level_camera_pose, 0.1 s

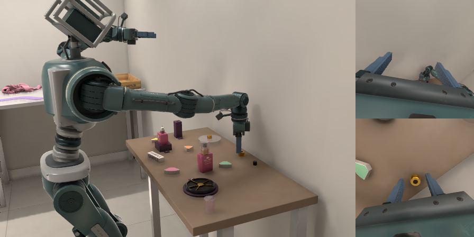R 237 560 1443, 0 100 0, 17 0 99, 54. L -118 94 1686, 100 7 -2, -1 -11 -99, 110. Base. Camera 595, -1 28 96, 100 4 0
R559640611500600500517500599054 L470524672600507498499489401110 B500500500

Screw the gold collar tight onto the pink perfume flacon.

R561641610500600501478499598054
